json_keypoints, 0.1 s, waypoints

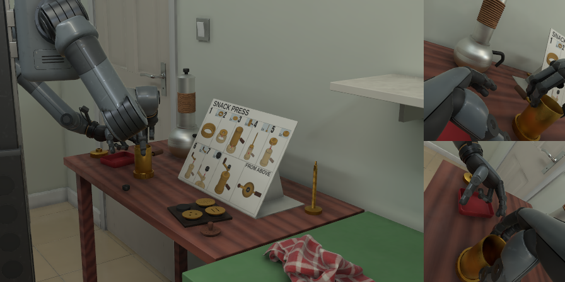R 320 93 97, 0 0 -100, 15 99 0, 49, tips 17 13 123, 26 79 124, 6 78 124, -13 42 57. L 280 208 73, 30 -83 -47, -94 -34 0, 90, tips 17 7 124, 28 -99 125, 6 -100 125, -13 -40 66. Base. Camera -4 -1684 616, 29 92 -27, 95 -30 0
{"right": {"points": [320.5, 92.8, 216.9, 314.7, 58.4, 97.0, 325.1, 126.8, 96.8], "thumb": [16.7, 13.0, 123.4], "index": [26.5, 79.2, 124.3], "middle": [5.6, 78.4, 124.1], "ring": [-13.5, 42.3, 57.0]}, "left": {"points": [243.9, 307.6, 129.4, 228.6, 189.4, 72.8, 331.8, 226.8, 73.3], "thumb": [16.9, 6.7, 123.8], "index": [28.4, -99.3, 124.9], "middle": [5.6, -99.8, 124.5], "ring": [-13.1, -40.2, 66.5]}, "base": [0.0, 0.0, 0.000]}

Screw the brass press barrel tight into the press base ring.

{"right": {"points": [320.2, 94.5, 212.9, 300.6, 74.7, 92.9, 340.2, 113.0, 92.8], "thumb": [20.0, 47.7, 115.2], "index": [25.6, 61.2, 121.3], "middle": [5.6, 61.8, 120.0], "ring": [-13.3, 41.5, 57.5]}, "left": {"points": [244.8, 308.8, 129.7, 229.8, 190.7, 73.2, 332.3, 227.8, 73.6], "thumb": [17.0, 6.8, 124.0], "index": [28.2, -99.4, 124.9], "middle": [5.6, -99.6, 124.3], "ring": [-12.9, -40.2, 66.7]}, "base": [0.1, 0.0, 0.000]}
